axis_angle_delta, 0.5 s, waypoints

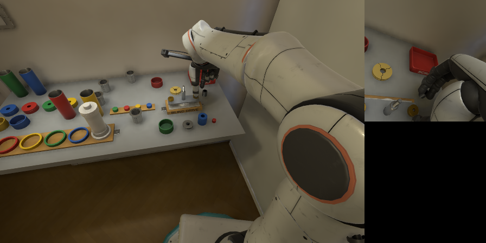R 631 157 93, 0 0 -100, 98 -18 0, 45, tips 20 33 176, 34 100 178, 9 100 178, -14 58 89, -31 56 80. Base. Camera 19 165 556, 66 7 -74, 10 -100 0

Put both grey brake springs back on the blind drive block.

position: 6.4 -4.3 -2.3; rotation: 0.00 -0.01 1.00 31.9; thumb: 0.0 0.0 0.0; index: 0.0 0.0 0.0; middle: 0.0 0.0 0.0; ring: 0.0 0.0 0.5; little: 0.1 -0.1 0.4
base: 0.0 0.0 0.0
